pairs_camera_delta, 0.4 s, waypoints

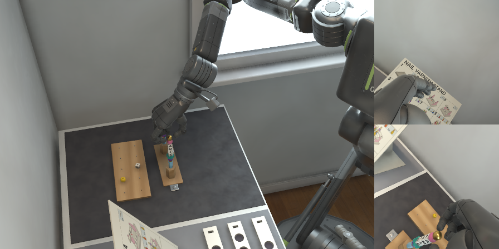R -49 43 1274, 1 70 71, -88 34 -32, 12, tips 17 28 107, 18 66 108, 6 43 74, -10 40 66, -21 40 58. L 228 217 773, -64 -41 65, 76 -47 45, 96, tips 15 12 123, 21 -106 124, 4 -106 125, -13 -107 122, -28 -104 102. Base. Camera 1088, 0 -71 -71

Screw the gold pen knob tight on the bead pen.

R: position x=-2 y=+0 z=-1 rotation rx=-0.9 ry=-20.6 rz=-20.8 grip=+1 thumb thumb_x=+0 thumb_y=+0 thumb_z=+0 index index_x=+0 index_y=+0 index_z=+0 middle middle_x=+0 middle_y=+1 middle_z=+0 ring ring_x=+0 ring_y=+0 ring_z=+0 little little_x=+0 little_y=-1 little_z=+1 | L: position x=+0 y=+0 z=+0 rotation rx=+0.1 ry=+0.0 rz=+0.0 | base forward=+0 left=+0 turn_left=+0.0
